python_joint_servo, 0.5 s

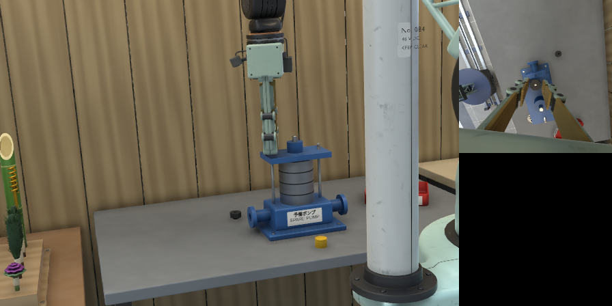R joints -4 43 93 0 44 117, 860 63 227, -1 0 -100, 93 -38 0, 39. Torso joints 164. Camera -583 512 536, 95 -23 -21, -24 -97 -6
arm.servo_j([-0.076, 0.754, 1.628, -0.001, 0.765, 2.037])
arm.gripper.move(0.039)
torso.move(0.164)

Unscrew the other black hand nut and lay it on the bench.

arm.servo_j([-0.077, 0.753, 1.630, -0.003, 0.760, 2.677])
arm.gripper.move(0.019)
